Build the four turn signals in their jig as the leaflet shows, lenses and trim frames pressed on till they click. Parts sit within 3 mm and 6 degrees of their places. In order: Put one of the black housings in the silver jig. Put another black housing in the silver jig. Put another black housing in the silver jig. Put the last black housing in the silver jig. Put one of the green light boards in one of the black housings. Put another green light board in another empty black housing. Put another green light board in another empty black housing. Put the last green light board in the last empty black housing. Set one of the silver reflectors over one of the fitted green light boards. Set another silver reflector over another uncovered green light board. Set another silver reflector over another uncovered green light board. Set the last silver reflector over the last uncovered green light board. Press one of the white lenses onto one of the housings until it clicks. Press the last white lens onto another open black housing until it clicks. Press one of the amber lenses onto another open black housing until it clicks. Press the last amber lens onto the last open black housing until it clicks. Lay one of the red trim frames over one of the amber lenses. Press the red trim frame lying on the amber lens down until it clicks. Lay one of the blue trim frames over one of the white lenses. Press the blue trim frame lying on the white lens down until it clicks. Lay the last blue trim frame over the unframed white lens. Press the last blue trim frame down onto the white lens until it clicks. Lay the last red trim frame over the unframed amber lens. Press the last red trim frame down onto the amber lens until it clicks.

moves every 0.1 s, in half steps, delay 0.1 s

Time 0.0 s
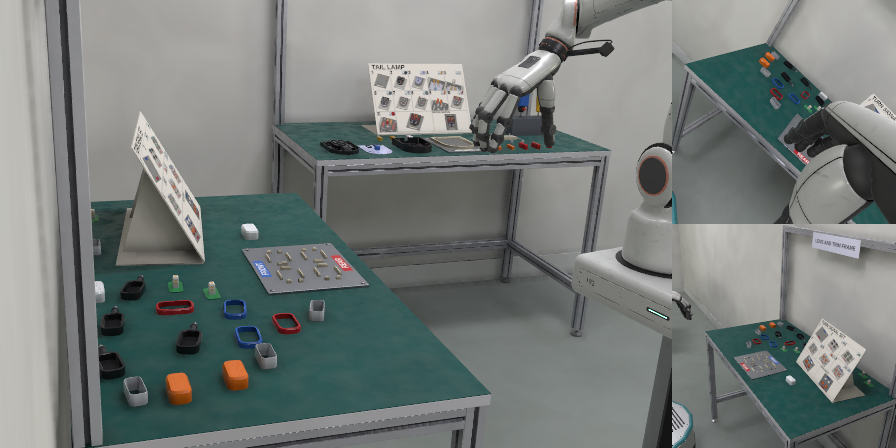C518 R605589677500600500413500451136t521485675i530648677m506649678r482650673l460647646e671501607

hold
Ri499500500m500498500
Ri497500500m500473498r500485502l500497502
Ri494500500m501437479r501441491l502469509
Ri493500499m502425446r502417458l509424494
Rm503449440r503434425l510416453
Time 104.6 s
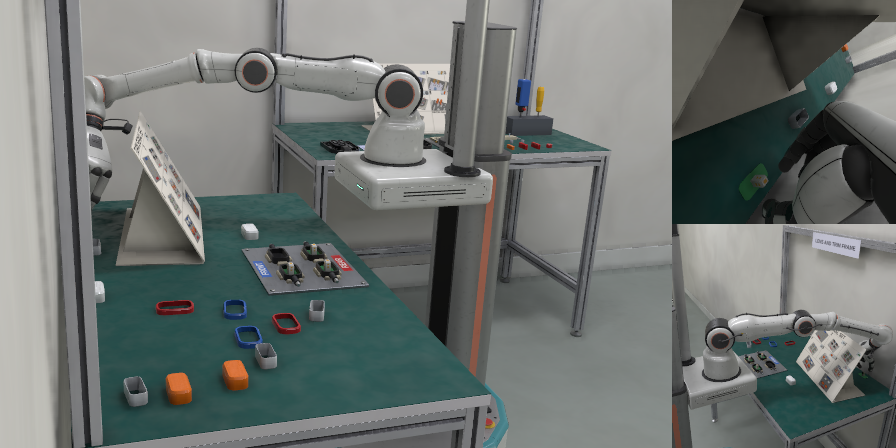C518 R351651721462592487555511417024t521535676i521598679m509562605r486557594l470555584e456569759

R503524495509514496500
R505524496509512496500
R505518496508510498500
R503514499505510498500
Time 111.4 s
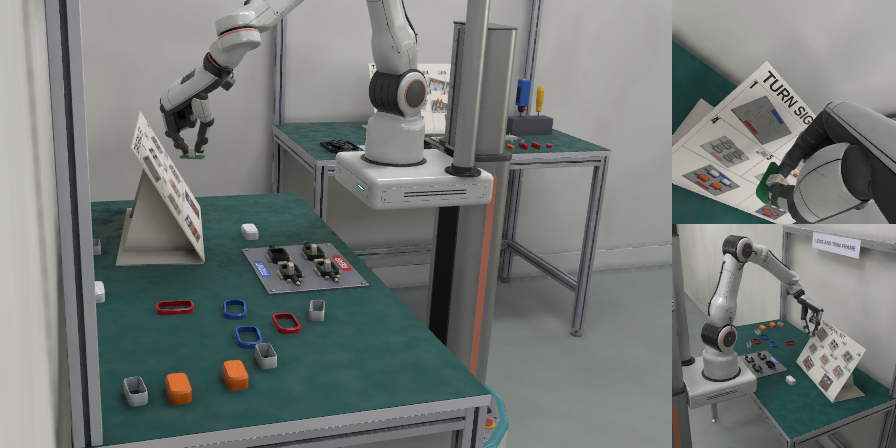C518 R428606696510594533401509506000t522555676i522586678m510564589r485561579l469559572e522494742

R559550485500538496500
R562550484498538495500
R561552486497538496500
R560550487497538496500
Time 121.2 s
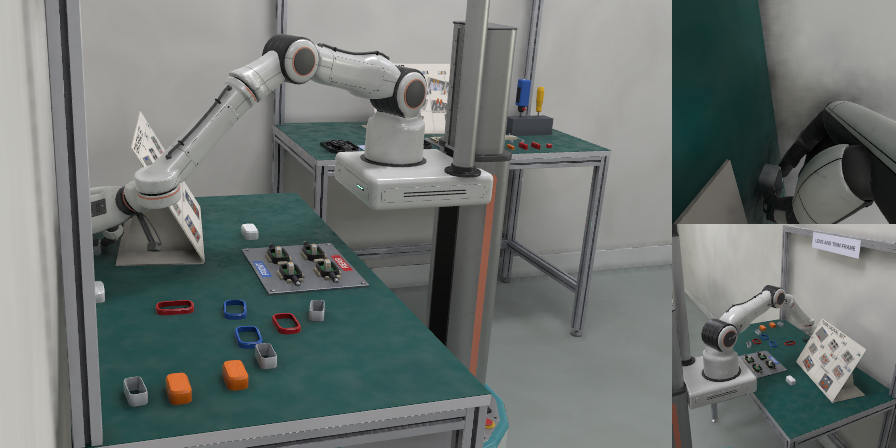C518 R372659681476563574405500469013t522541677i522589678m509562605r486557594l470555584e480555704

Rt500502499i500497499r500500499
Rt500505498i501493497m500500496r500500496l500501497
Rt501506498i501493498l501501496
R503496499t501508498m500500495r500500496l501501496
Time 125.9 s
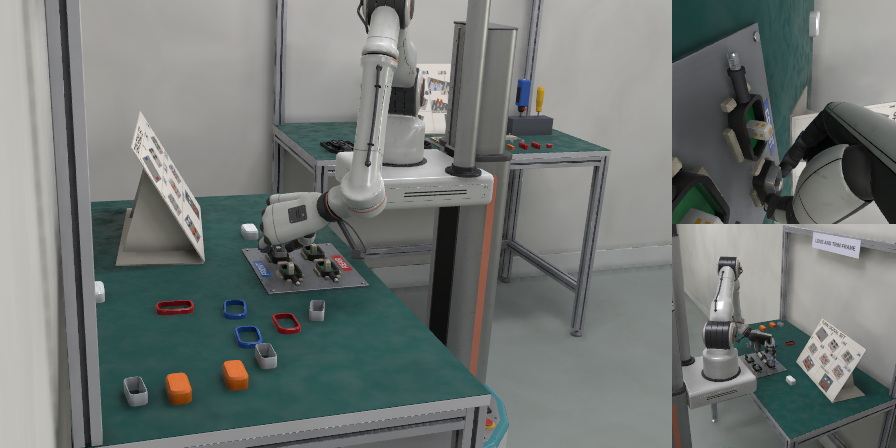C518 R478657679478562575404501471013t522542676i522589679m510564589r485561580l469559572e531522693

Rt500498500i500502499
Rt500497500i500503500
R499496502t500497500i500507500m500499506r500500504l501498503
R499488502i500505500r500498505l501497505
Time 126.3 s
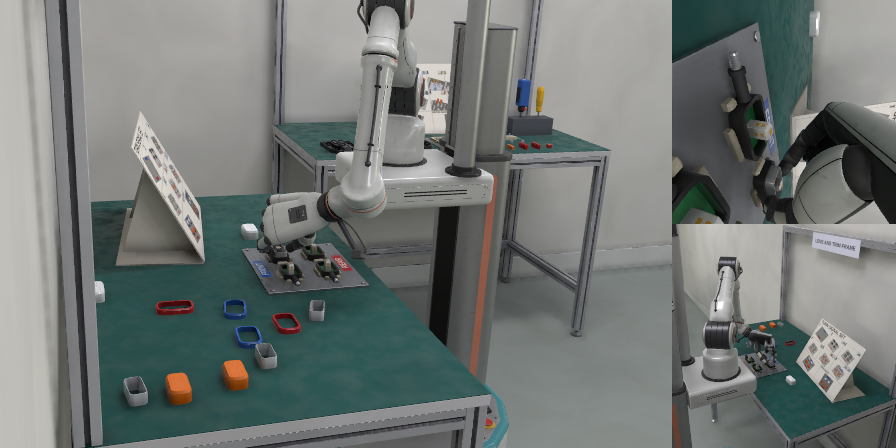C518 R478657679478562575404501471018t522539676i522592678m510564589r485561580l469559573e531522693

R501470503i499503500m499499511r501495506l501497507
R501448503497498498500r500498507
R498422503489498496500m500501505r500500506
R494402506482500495500m500500503r500501505l501500502
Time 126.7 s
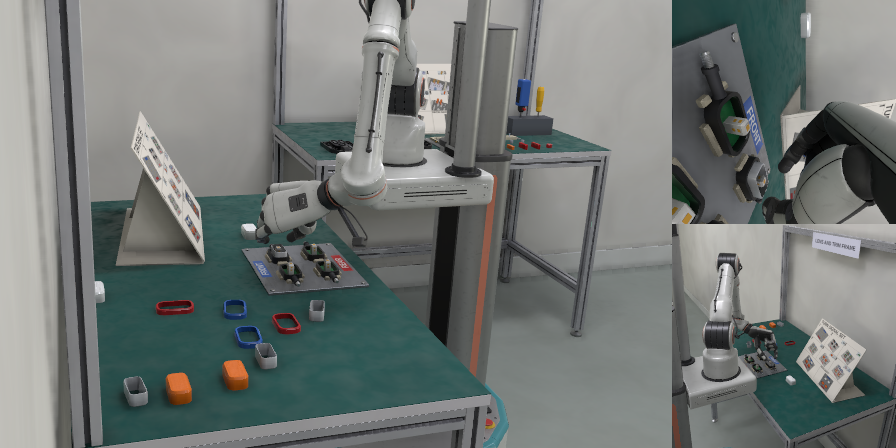C518 R478649679478564573405501470021t522537676i521597678m509562600r486557589l469556580e532517697

R491392509480502495500m500500503r500500503l501500502
R489392512480502495500m500500503r500500503l500500503
R482392515479500493500m500500503
R473390519479500493500l500500502
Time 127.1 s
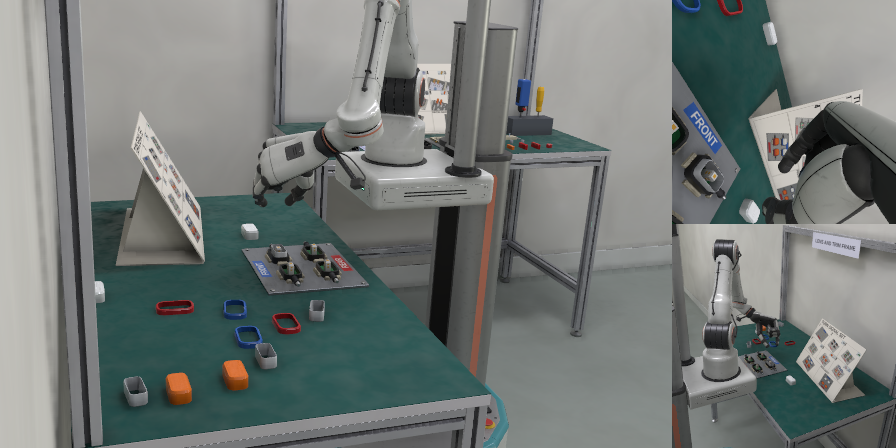C518 R476626680481576562404500470021t522537676i521597678m509562604r486557593l469555583e534500719

R465394526479502493500l501500501
R458404529481502494500
R444412535480500495500
R434424541478500495500
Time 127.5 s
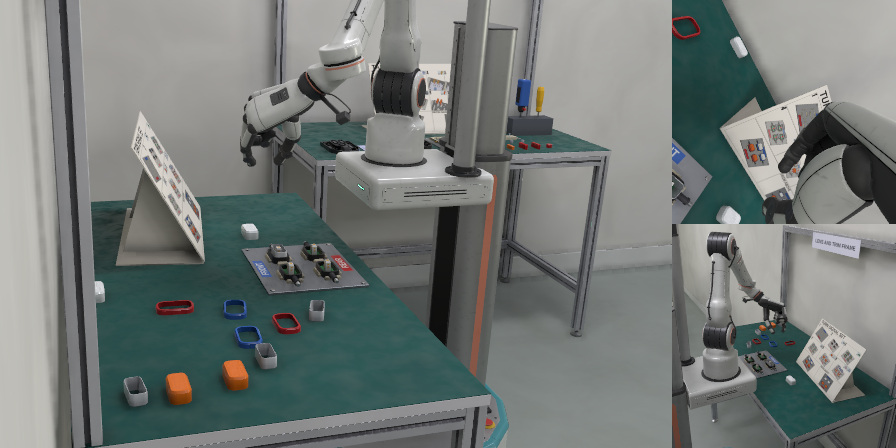C518 R468604685486586548404501470021t522537676i521597678m509562605r486557594l470555584e538490746

R422438550478500495500
R417454554478502495500
R412474556480502495500
R405486559478500495500
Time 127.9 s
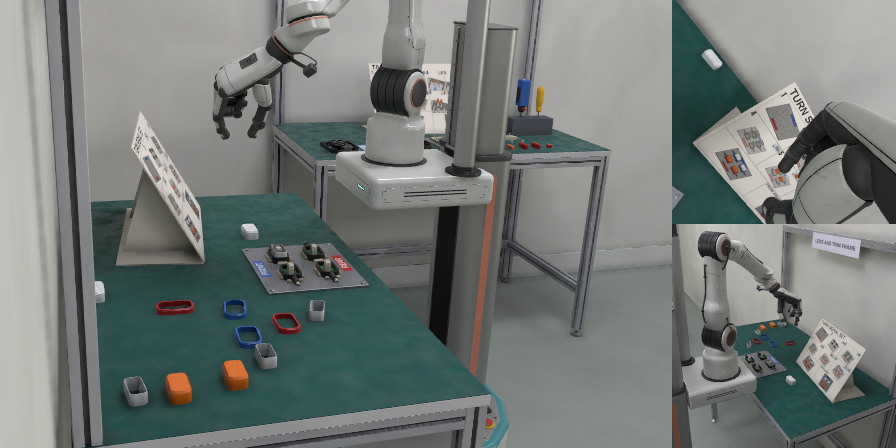C518 R451593694491594533404501471021t522537676i521597678m509562605r486557594l470555584e544489761

R405498559478500495500
R407498560477500496500
R405500559477500496500
R405500559479500497500
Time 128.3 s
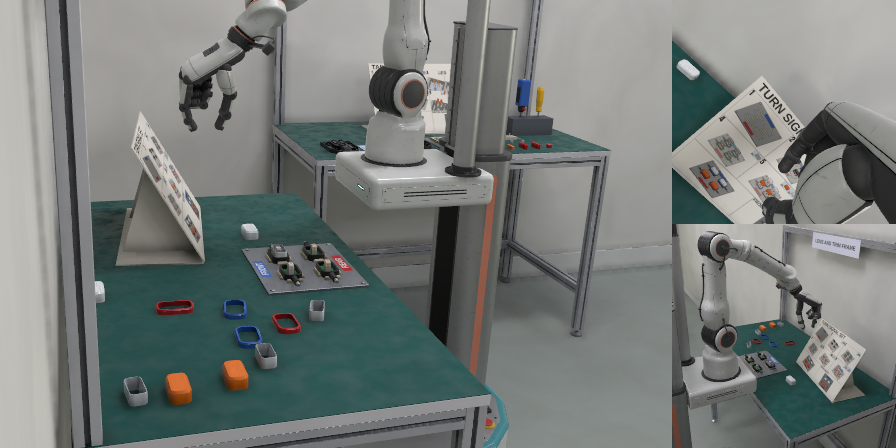C518 R430592706497599517405502470021t522537676i521597678m509562605r486557594l470555584e544489761

R405500559479502497500
R412500556479502497500
R432502544487502499500
R451502530495500502500
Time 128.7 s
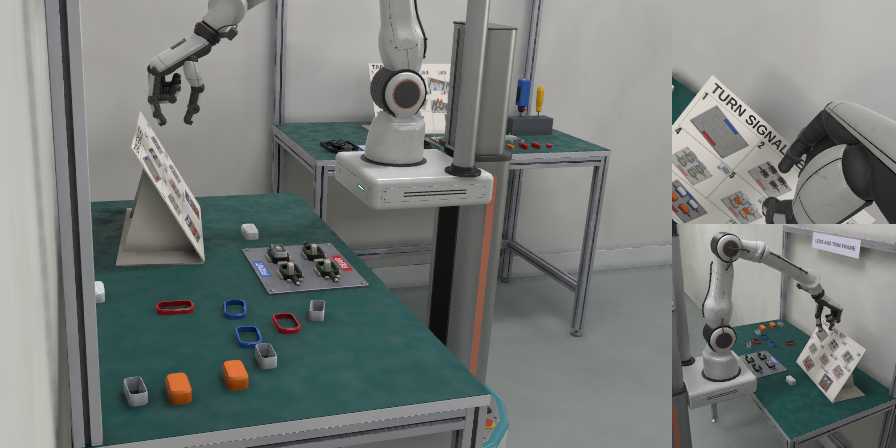C518 R410592717501600502405501470021t522537676i521597678m509562605r486557594l470555584e534489758

R476502514497500501500
R493502505
hold
hold
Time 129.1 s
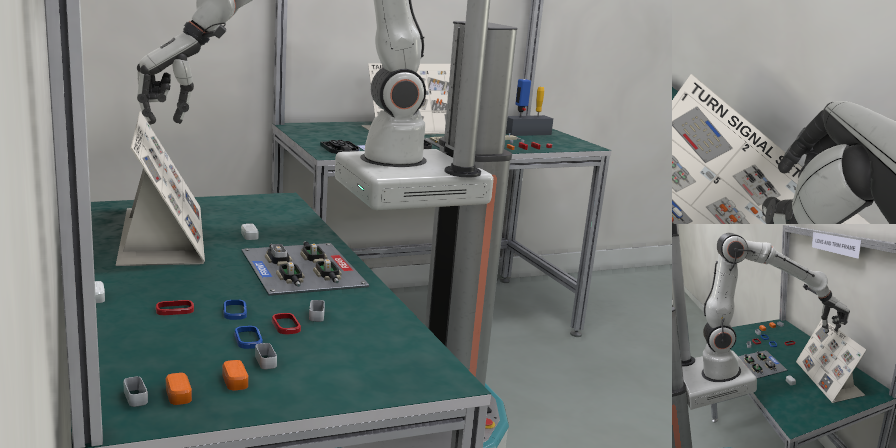C518 R405592720501600500405501470021t522537676i521597678m509562605r486557594l470555584e529490758

hold
hold
R503500499
R503502499
hold
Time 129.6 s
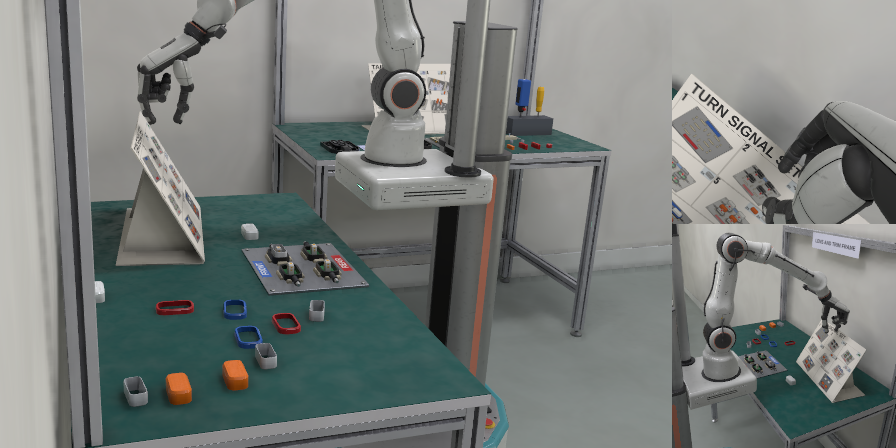C518 R406592720500600500404500470021t522537676i521597678m509562605r486557594l470555584e529490758

hold
hold
B500502501
B500508504
R503498499 B501516508
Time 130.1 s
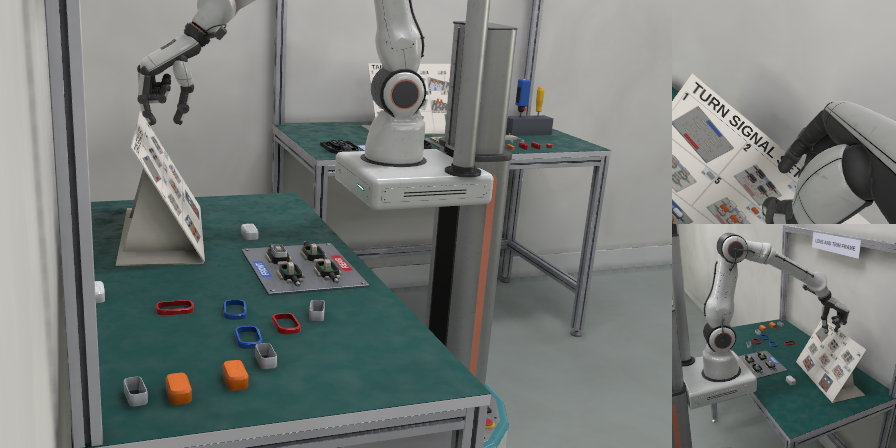C518 R406592719500600500405500470021t522537676i521597678m509562605r486557594l470555584e529490757

B502524512
B502532516
B502540520
B502547524
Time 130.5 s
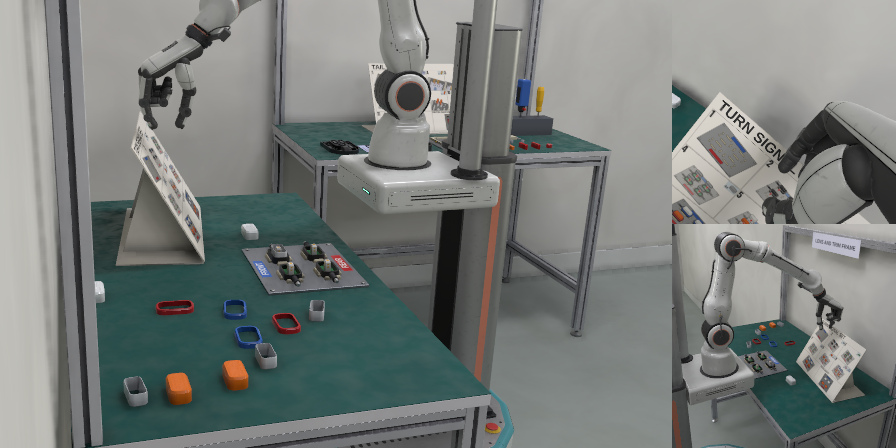C518 R410592705501600500406500467021t522537676i521597678m509562605r486557594l470555584e532490747

B503553527
B503558529
B503563532
B502565533
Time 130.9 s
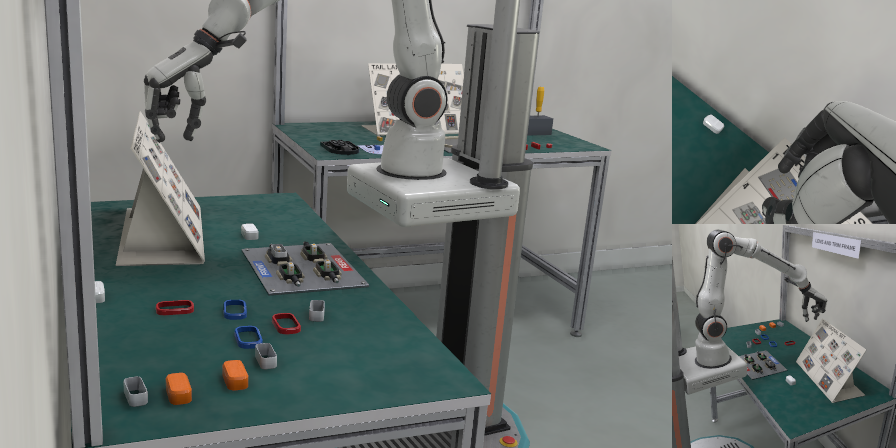C518 R422592671501600500409500460021t522537676i521597678m509562605r486557594l470555584e540490723

B502568535
B503569535
B503571537
B503570536
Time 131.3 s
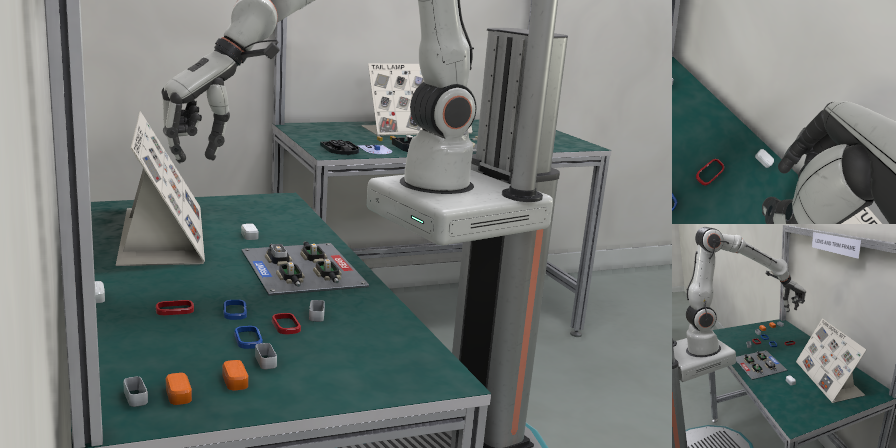C518 R442592629500600500413500450021t522537676i521597678m509562605r486557594l470555584e554490694

B502568535
B502566534
B503562532
B503558529
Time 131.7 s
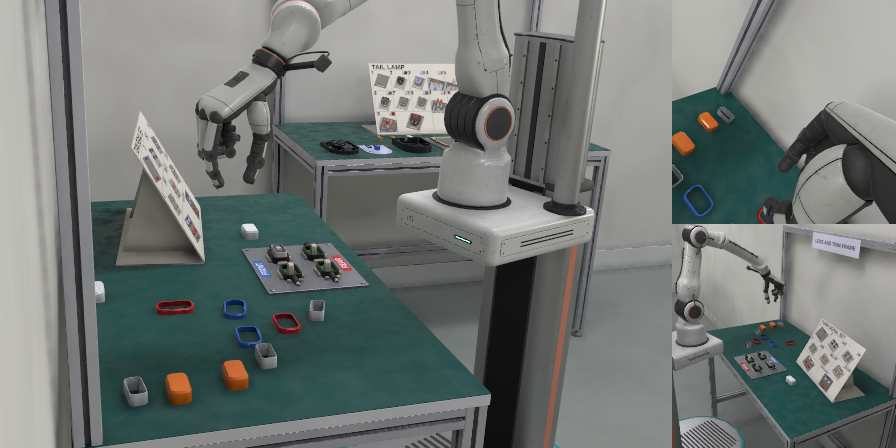C518 R467592589500600500419500441021t522537676i521597678m509562605r486557594l470555584e571490665

B503553526
B502547524
B502540521
B502533517
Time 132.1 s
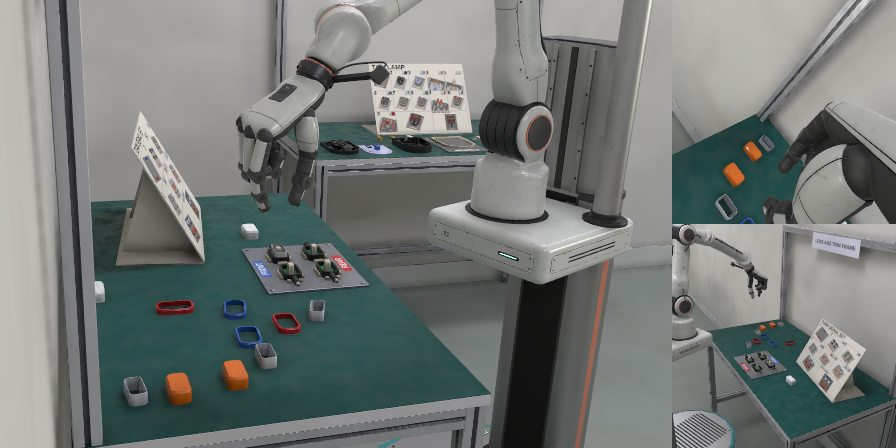C518 R489592559500600500424500435021t522537676i521597678m509562605r486557594l470555584e586490644

B502524513
B501517509
B500508504
hold
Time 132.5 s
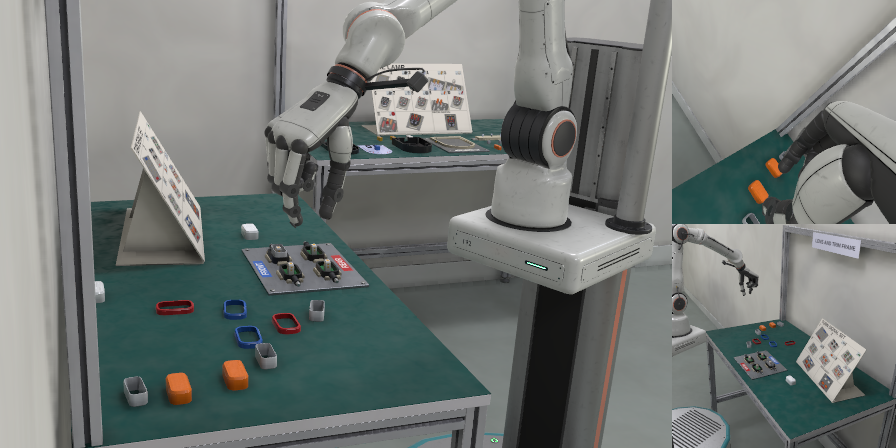C518 R501592546500600501427500432021t522537676i521597678m509562605r486557594l470555584e594490634

hold
hold
hold
hold
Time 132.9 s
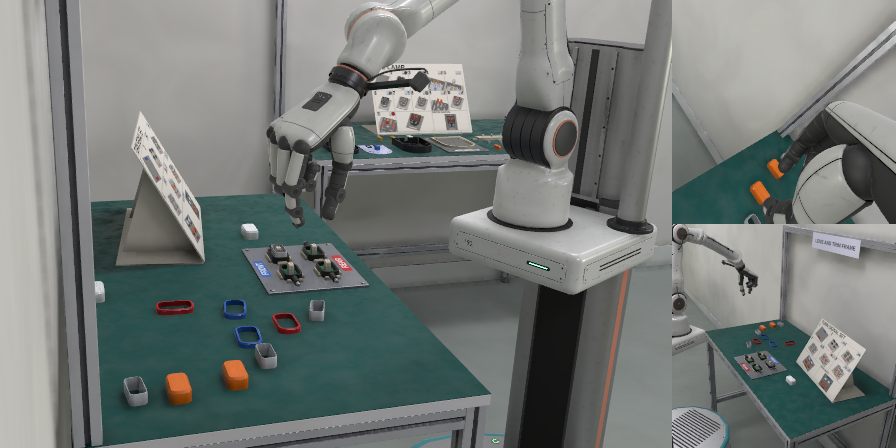C518 R501592546500600500427500431021t522537676i521597678m509562605r486557594l470555584e595490634

R501504503
R501514503e500516500
R501526503e500530500
R502534501e502538501
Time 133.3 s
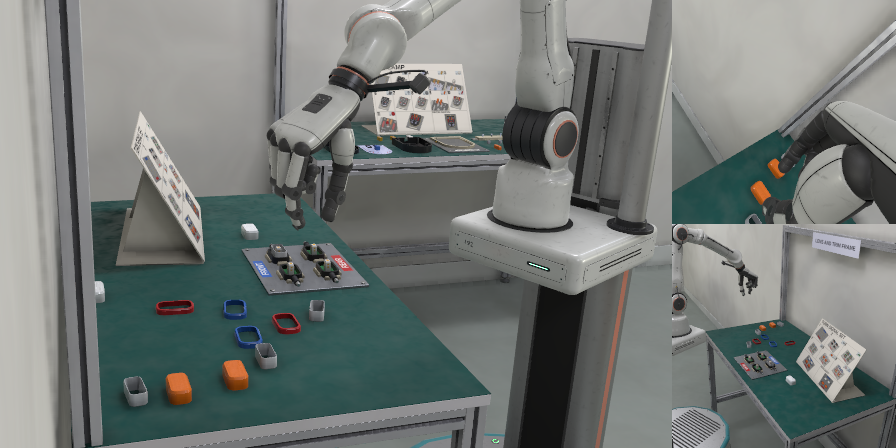C518 R501594545500600500427500432021t522537676i521597678m509562605r486557594l470555584e595491634

R500540500e500540500
R502548501e497542498
R501550503e497542498
R501544503e498542499
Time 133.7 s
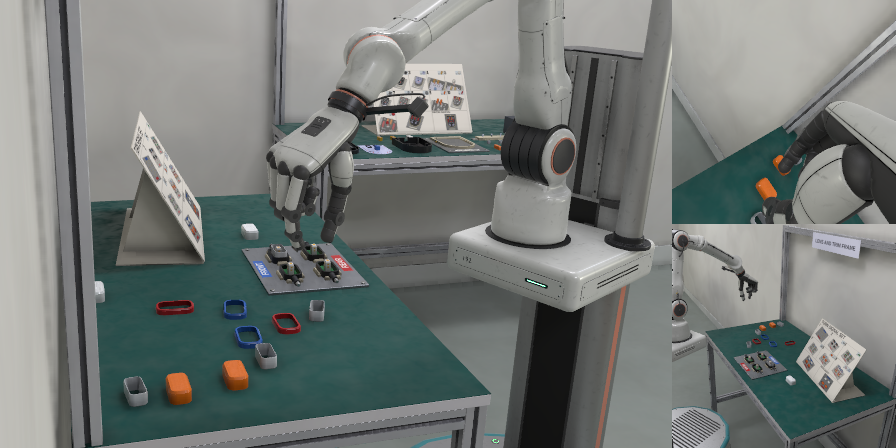C518 R501603545500600500427500431021t522537676i521597678m509562605r486557594l470555584e594500634

R499540502e500542500
R501540503e500542500
R502536501e502540501
R502536501e500540500
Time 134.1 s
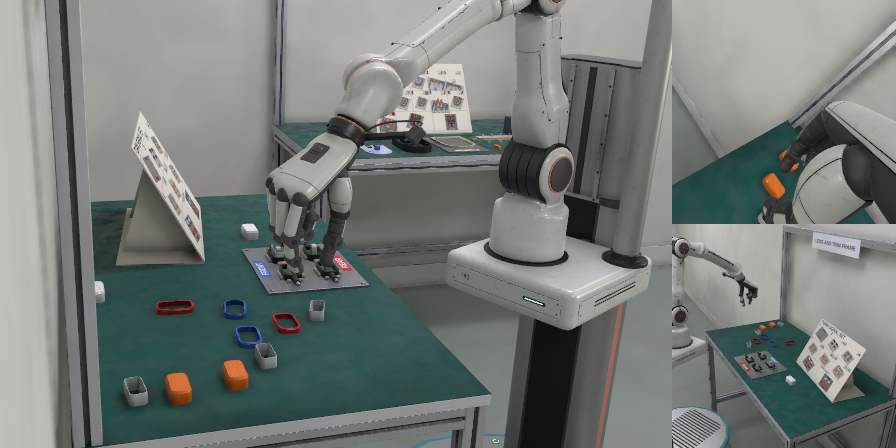C518 R501613545500600500427500431021t522537676i521597678m509562605r486557594l470555584e594509633

R500538500e500540500
R501540503e500540500
R501538503e500540500
R501536503e502540501
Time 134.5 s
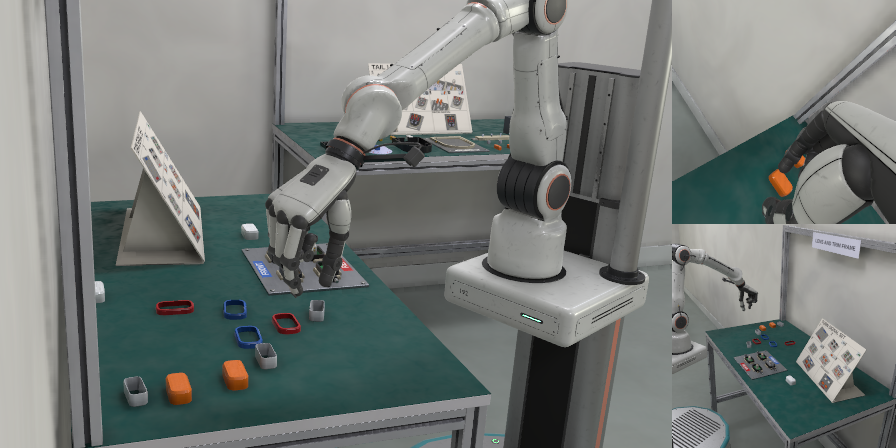C518 R501622545500600500427500431021t522537676i521597678m509562605r486557594l470555584e594518633

R500538500e500542500
R502540501e500542500
R501540503e500542500
R501540503e500542500
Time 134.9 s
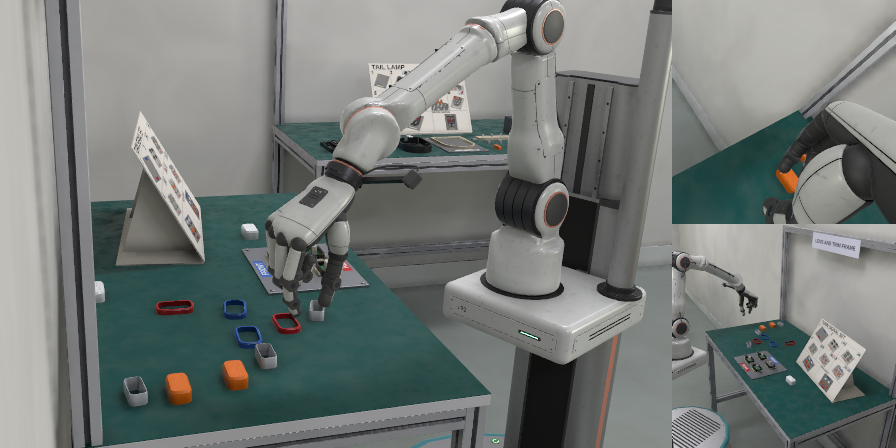C518 R501631545500600500427500431021t522537676i521597678m509562605r486557594l470555584e594527633

R500540500e500542500
R502540501e500542500
R501540503e500542500
R501538503e500540500
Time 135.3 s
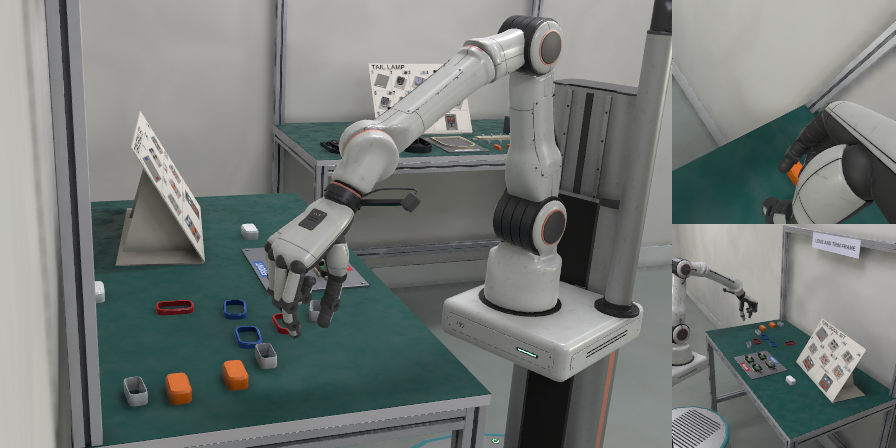C518 R501640545500600500427500431021t522537676i521597678m509562605r486557594l470555584e594536633

R500536500e500540500
R502530501e503540502
R501520503e505534503
R501510503e502518501
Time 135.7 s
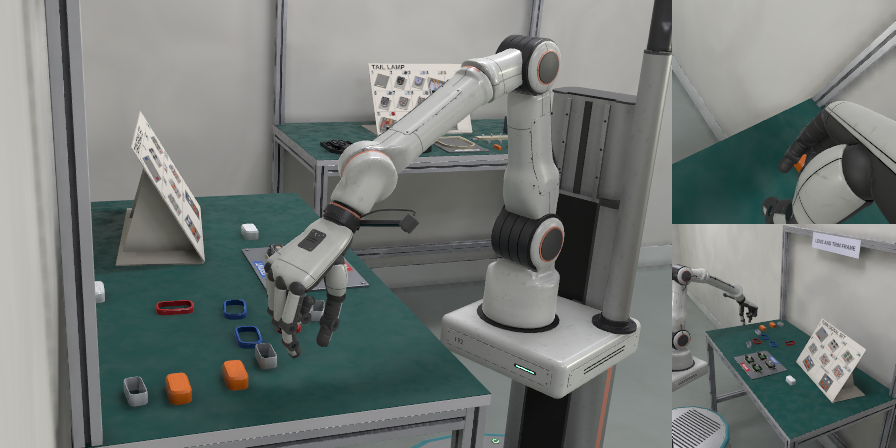C518 R501648545500600500427500431021t522537676i521597678m509562605r486557594l470555584e595545634

hold
hold
hold
hold
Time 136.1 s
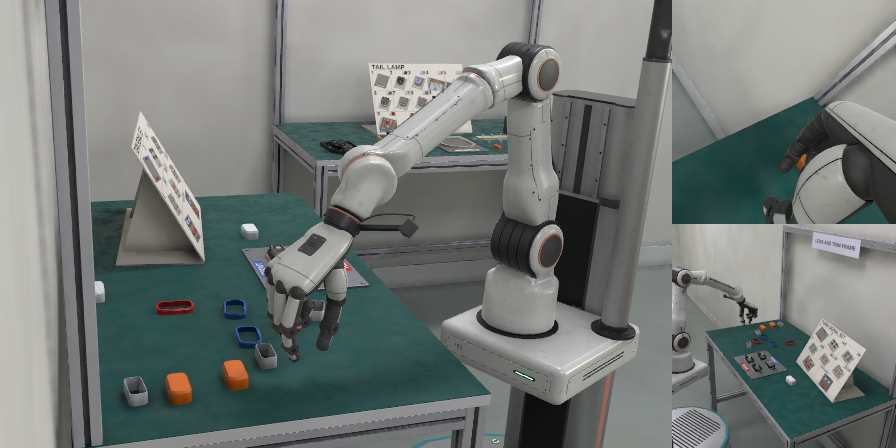C518 R501649546500600500427500431021t522537676i521597678m509562605r486557594l470555584e595547634

hold
R478494495500502500500t500496500i500503500
R452490487500504500500
R425492479500508500500
R408496476500512500500
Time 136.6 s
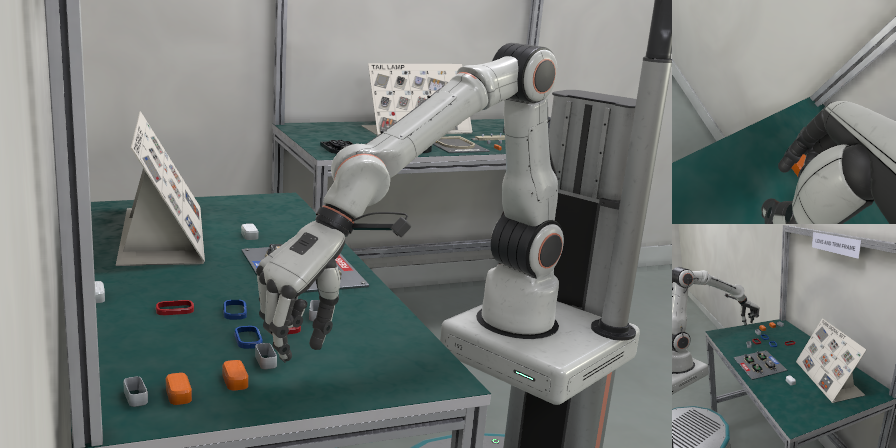C518 R496648544501600500426501433025t521534676i521599678m509562605r486557594l470555584e592548631

R398498473499514502500
R397498472499514502500
R393498470498516503500
R392500472500516504500
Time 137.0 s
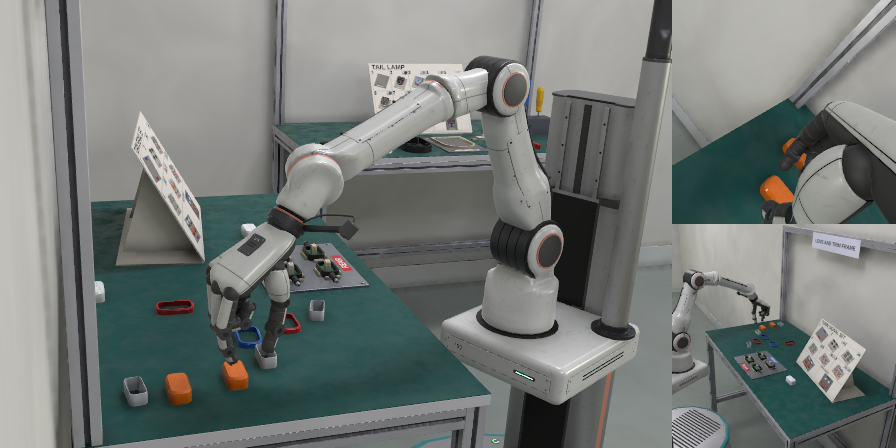C518 R475648538502600501420502440026t521533676i521599678m509562605r486557594l470555584e576554621

R395498471500514504500
R395498471498514503500
R397500472498514503500
R404504474500514504500
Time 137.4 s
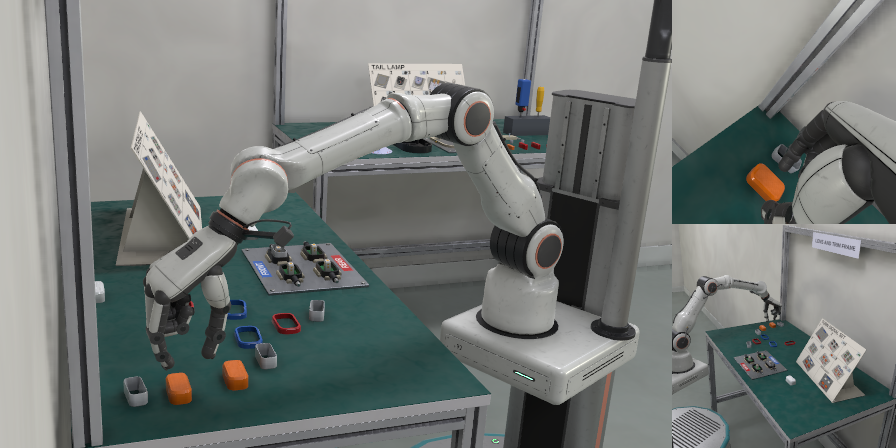C518 R452648531502600501414502449026t521533676i521599678m509562605r486557594l470555584e560567611

R430512482500510504500
R456520489498506503500
R480514495
hold
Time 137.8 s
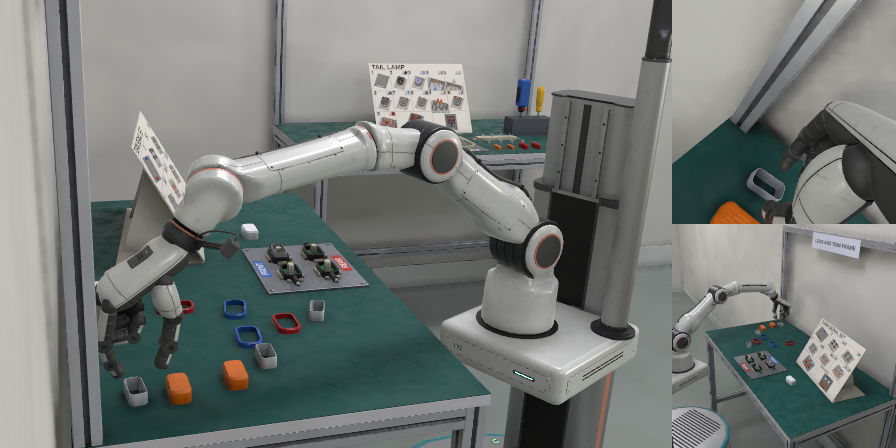C518 R436651527502600501410502456026t521533676i521600678m509562605r486557594l470555584e548582604

hold
hold
hold
hold
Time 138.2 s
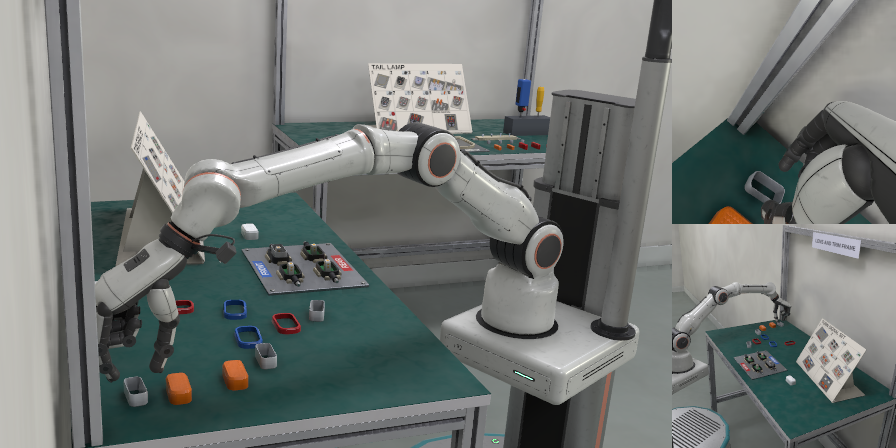C518 R435652526501600500410501456026t521533676i521600678m509562605r486557594l470555584e547582604

R500496500
hold
hold
hold
R500508500499504502500
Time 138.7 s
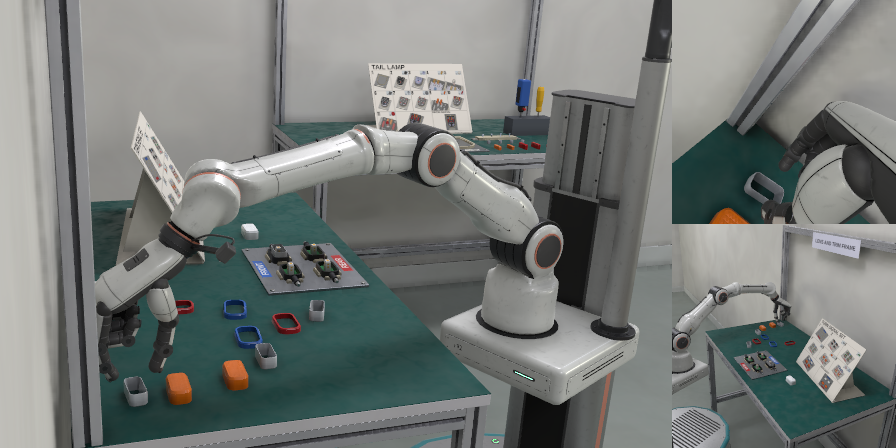C518 R435651526500600500410500456026t521533676i521600678m509562605r486557594l470555584e547582604

R501520498
R504530497500502500500
R503530499
R502518501
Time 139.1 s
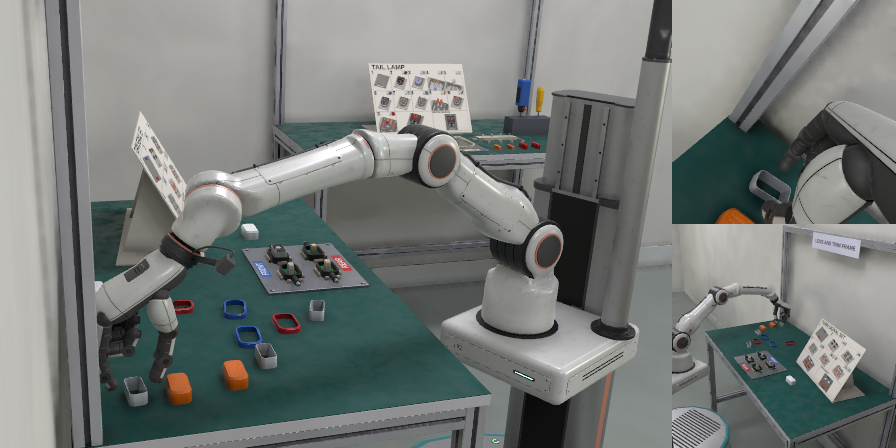C518 R435656526500600500409500458026t521533676i521600678m509562605r486557594l470555584e547582604

R502504501
hold
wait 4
R503498504
hold
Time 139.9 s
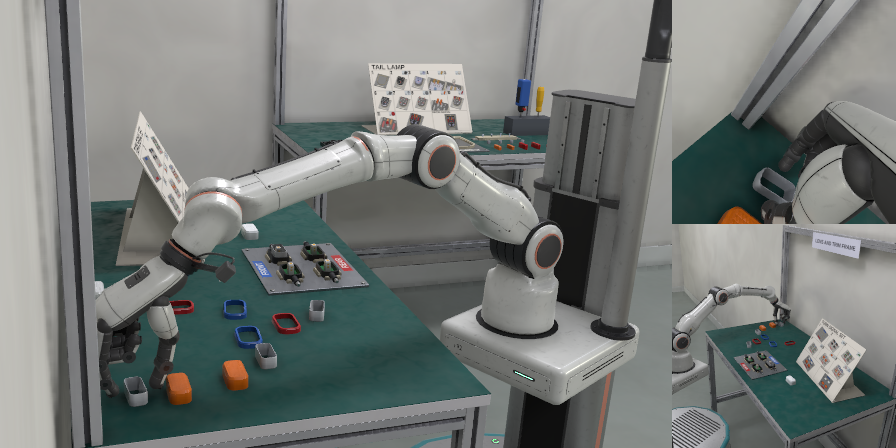C518 R435658526500600500409500458026t521533676i521600678m509562605r486557594l470555584e547583603

hold
R502500501
hold
Rt500505500i500494500
hold
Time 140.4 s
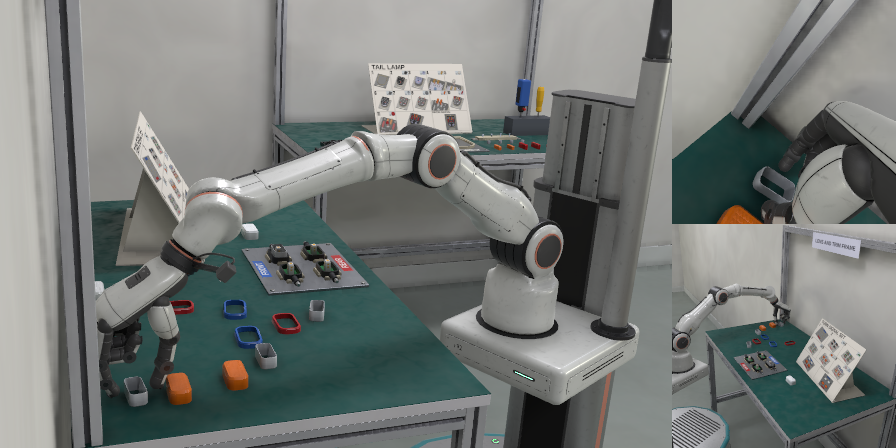C518 R435658526500600500409500458026t521533676i521600678m509562605r486557594l470555584e547582604

Ri500494500
Rt500504500i500494500
Ri500494500
Rt500503500i500494499
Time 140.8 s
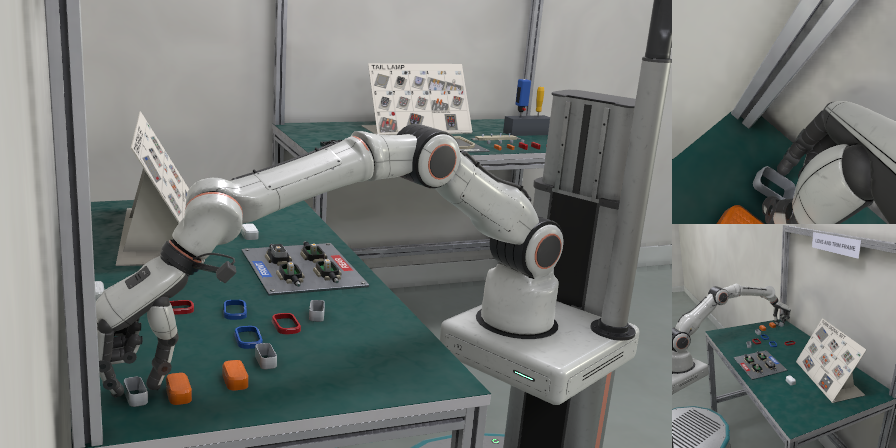C518 R435658526500600500409500458017t522539676i522592678m509562605r486557594l470555584e547582604

Rt500503500i501494499
Rt500499500i500499500
Rt500504499i500496499m500500499r500500498l500500499
Rt501507498i501493498m500499495r500500496l501500496
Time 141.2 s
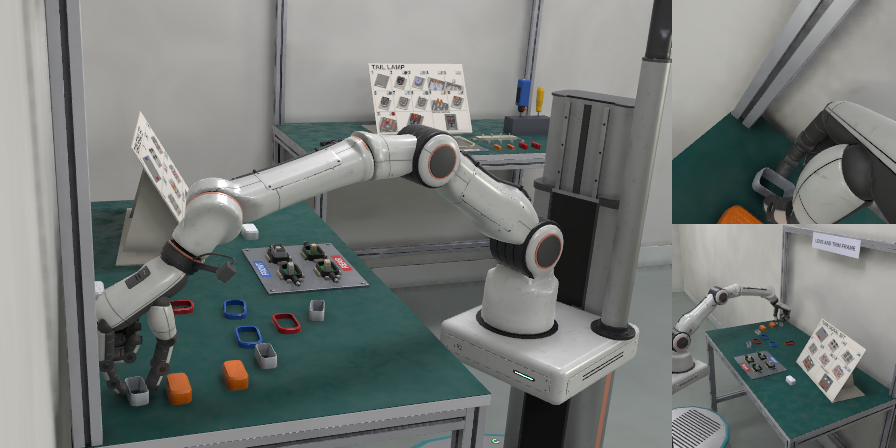C518 R435658526500600500409500458013t522540677i522588678m509562605r486557594l470555584e547582604

R502486501t500507498r500500496
R503466504t500507498i501493498m500500495r500500496l501501496
R508448518t500507499m500500495r500500496l501501496
R518438542500502500500r500500496
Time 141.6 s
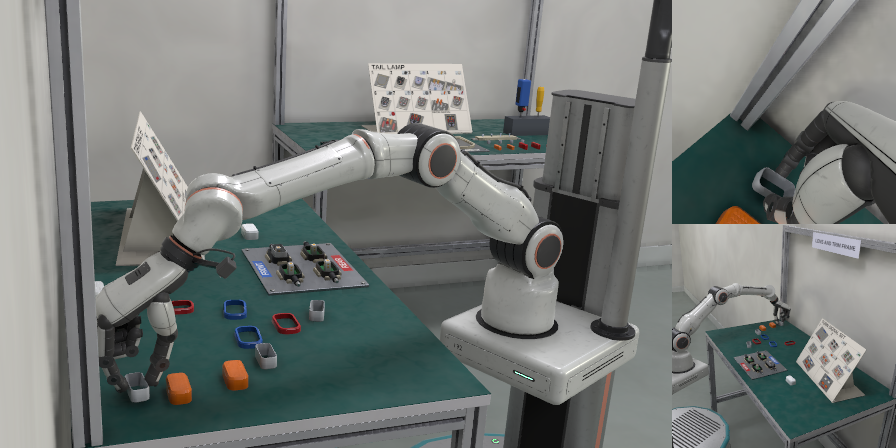C518 R435655526500600500409500458011t522541676i522587678m509561600r486557589l470556580e548582604

R527442567m500500496r500501496l500501497
R536458587500502500500m500500496r500501496l500501497
R539480598501502498500m500500496r499501496l500501497
R543492604501502498500m500500496r499501496l500501497
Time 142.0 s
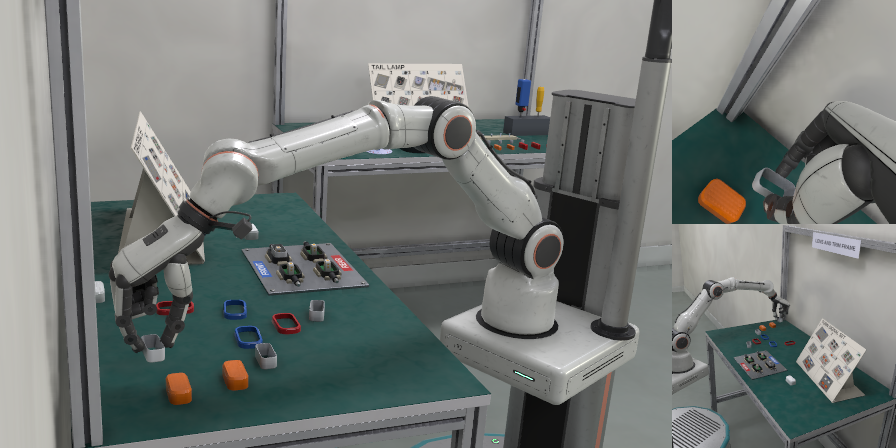C518 R440644539499600500409499459012t521541676i522587678m509562595r486558584l470557576e556569613

R541498603501502498500
R541498603501502498500t501507498m500502498r500502498l500501499
R542498601502502497500
R543498604502502497500
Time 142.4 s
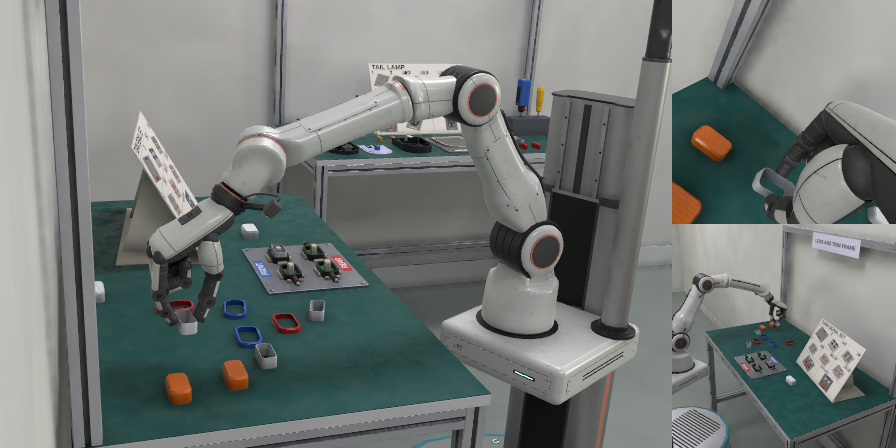C518 R449643561499600499408499460012t521541676i522587678m510562590r486559580l469559573e568557625

R541498603m500501499r499502499
R543498604503504499500
R541498603
R542498601502502497500
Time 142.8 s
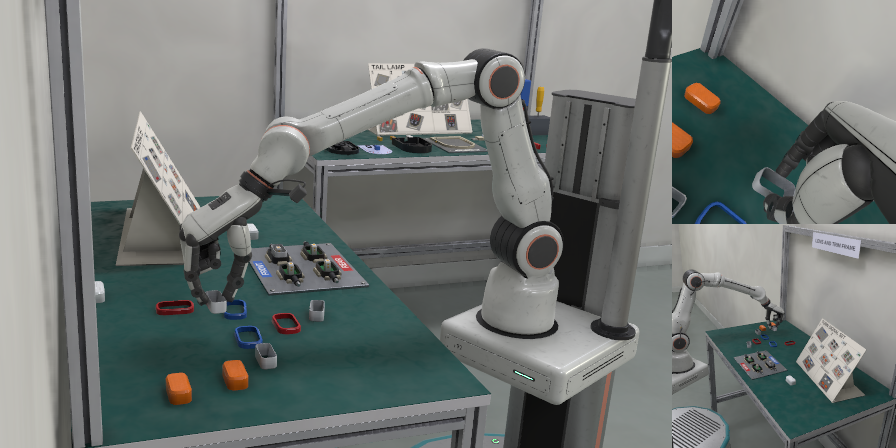C518 R458643584499600499407499462013t522541676i522587678m510564589r485561580l469559572e580550635

R541498603502502497500
R542498601
R542500601501502498500
R540500600
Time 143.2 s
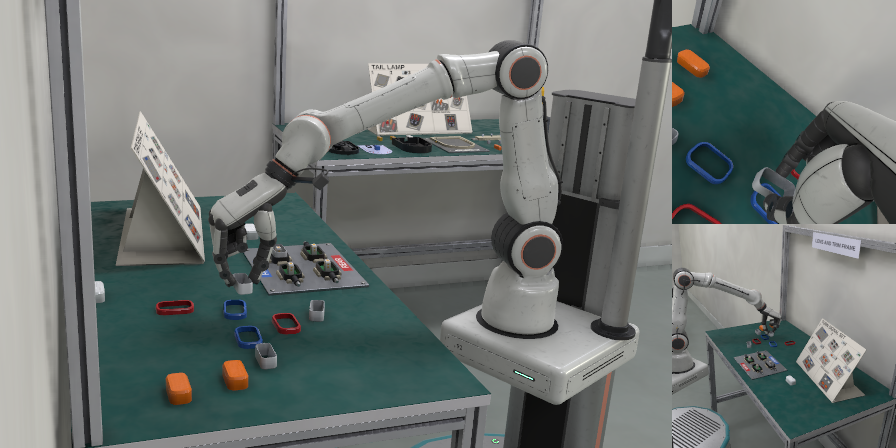C518 R467643606499600499407499463013t522541676i522587678m510564589r485561580l469559572e592547641

R539498602502502497500
R539498602
R541500603504502497500
R541500603
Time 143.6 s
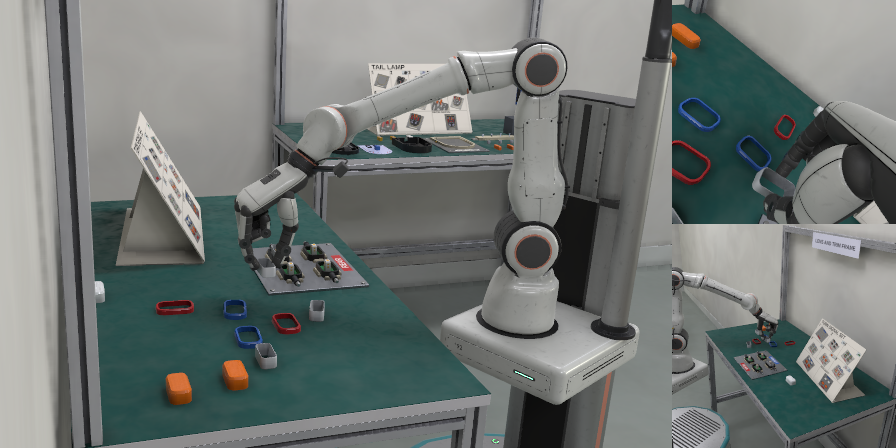C518 R475643627500600499406499465013t522541676i522587678m510564589r485561580l469559572e602546644

R540500600501502498500
R538502597
R532510582502502497500
R522518556
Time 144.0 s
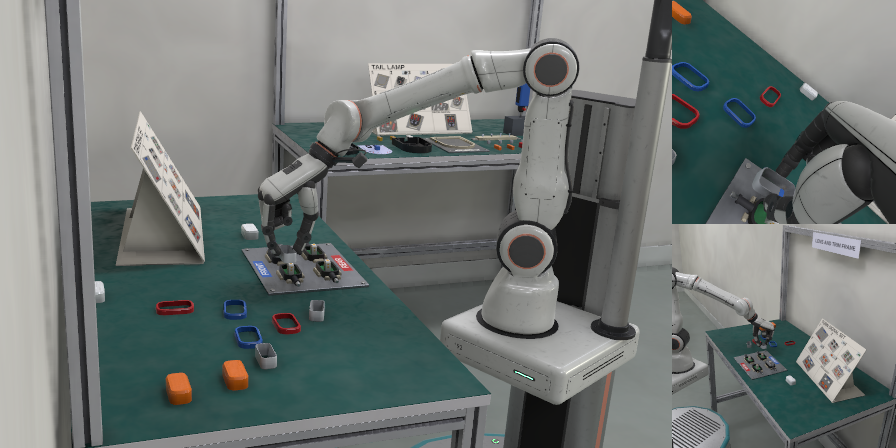C518 R484644649499600499406499466013t522541676i522587678m510564589r485561580l469559572e608546644

R512520532
R504512514
hold
hold
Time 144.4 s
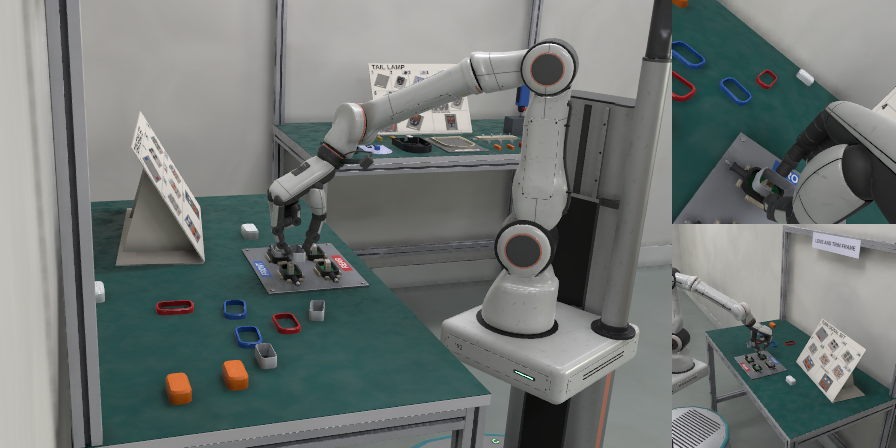C518 R487647657500600500406500467013t522541676i522587678m510564589r485561580l469559572e608546644

hold
hold
hold
R499498497
hold
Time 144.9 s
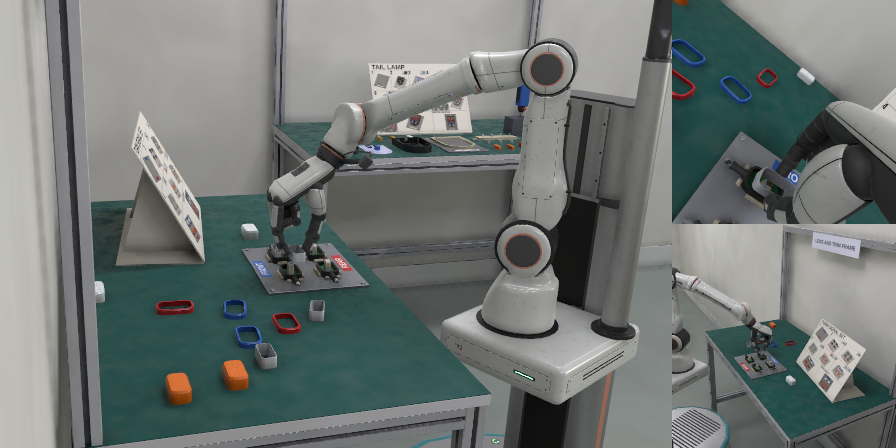C518 R487647658501600500406501467013t522541676i522587678m510564589r485561580l469559572e608546644

hold
R500500500
hold
R498500499
R495502497500504500500
R491506495500506500500
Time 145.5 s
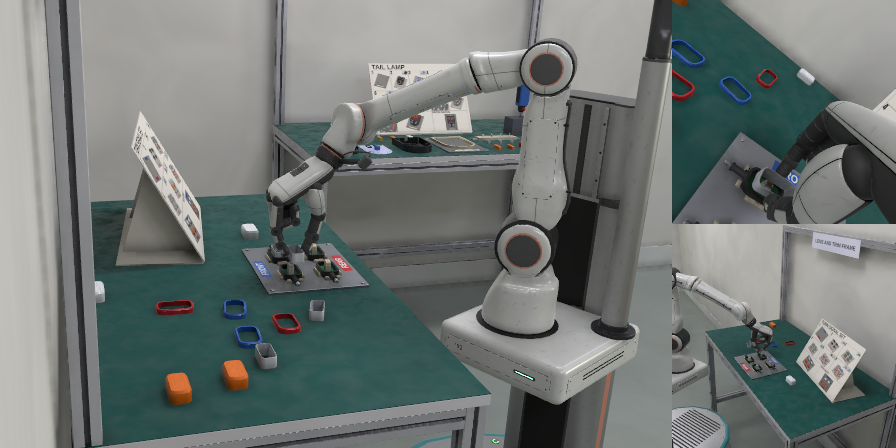C518 R486647657501600500406501467013t522541676i522587678m510564589r485561580l469559572e607546644

R490508497500506500500
R492510498500506500500
R497518498
R501530498
